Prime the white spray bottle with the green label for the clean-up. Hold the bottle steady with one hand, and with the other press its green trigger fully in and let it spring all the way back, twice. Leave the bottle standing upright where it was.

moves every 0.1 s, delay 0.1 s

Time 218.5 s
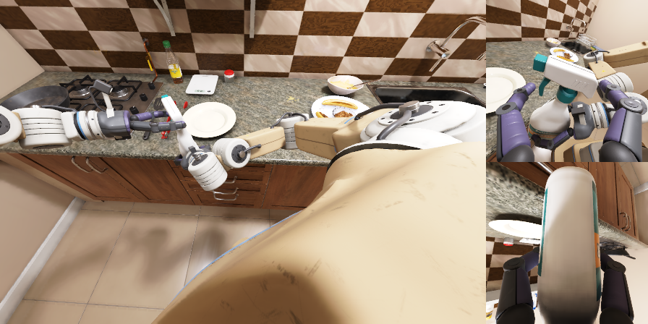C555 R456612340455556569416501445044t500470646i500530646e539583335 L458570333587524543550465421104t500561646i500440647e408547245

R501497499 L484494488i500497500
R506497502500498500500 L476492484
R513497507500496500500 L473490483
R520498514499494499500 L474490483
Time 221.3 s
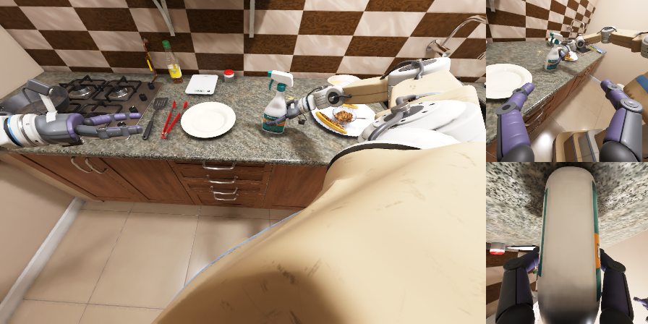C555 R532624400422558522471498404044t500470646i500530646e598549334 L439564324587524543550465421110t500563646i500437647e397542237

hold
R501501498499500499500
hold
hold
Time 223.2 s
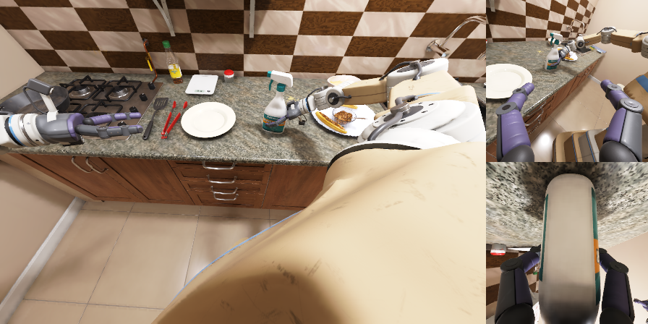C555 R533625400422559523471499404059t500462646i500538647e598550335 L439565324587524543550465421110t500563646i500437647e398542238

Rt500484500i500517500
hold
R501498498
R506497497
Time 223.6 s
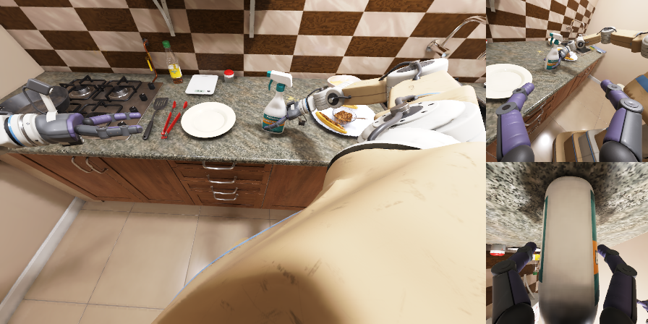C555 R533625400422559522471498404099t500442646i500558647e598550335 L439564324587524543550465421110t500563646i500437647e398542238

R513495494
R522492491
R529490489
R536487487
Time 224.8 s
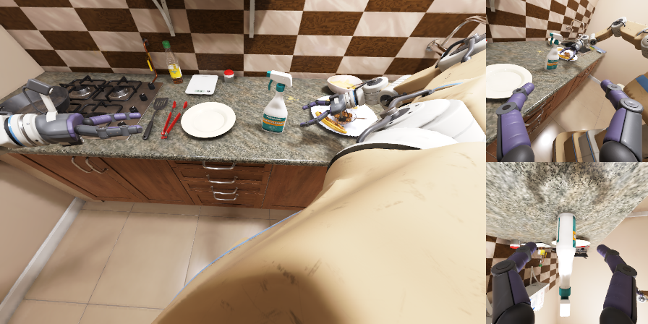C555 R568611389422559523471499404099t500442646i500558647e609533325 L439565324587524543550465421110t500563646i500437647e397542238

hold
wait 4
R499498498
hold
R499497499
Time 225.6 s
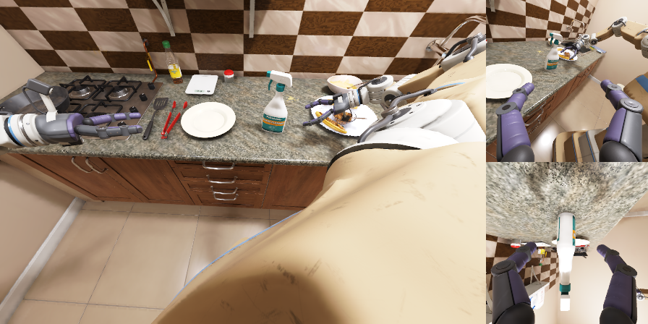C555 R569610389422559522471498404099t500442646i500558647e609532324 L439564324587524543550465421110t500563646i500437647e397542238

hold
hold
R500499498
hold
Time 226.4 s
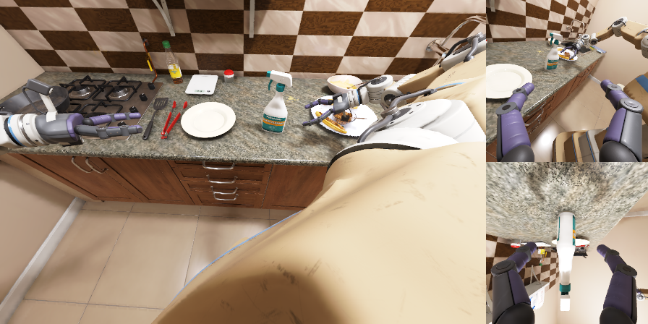C555 R569610389422559523471499404099t500442646i500558647e609532324 L439565324587524543550465421110t500563646i500437647e397542238

hold
hold
hold
hold
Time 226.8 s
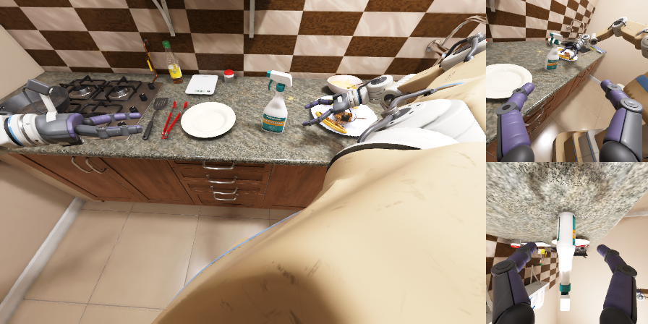C555 R569610389422559523471499404099t500442646i500558647e609532324 L439565324587524543550465421110t500563646i500437647e397542238

done
